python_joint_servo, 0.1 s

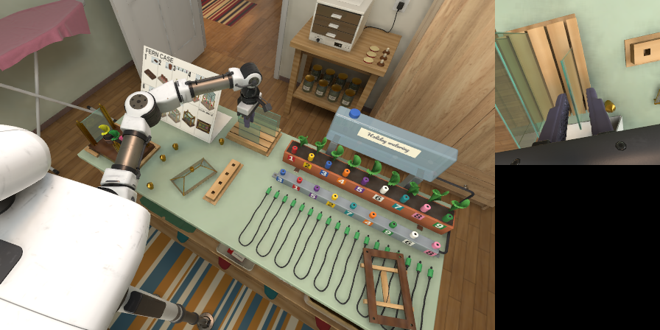R joints -18 103 92 73 -103 -92 -132, 821 -199 146, 0 0 -100, -98 21 0, 24. Torso joints 607. Base. Camera 118 -395 916, 54 15 -83, 29 -96 1
arm.servo_j([-0.311, 1.801, 1.605, 1.266, -1.799, -1.609, -2.311])
arm.gripper.move(0.024)
torso.move(0.607)
base.move(0.000, 0.000, 0.000)

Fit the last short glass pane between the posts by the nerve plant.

arm.servo_j([-0.316, 1.778, 1.618, 1.281, -1.782, -1.586, -2.318])
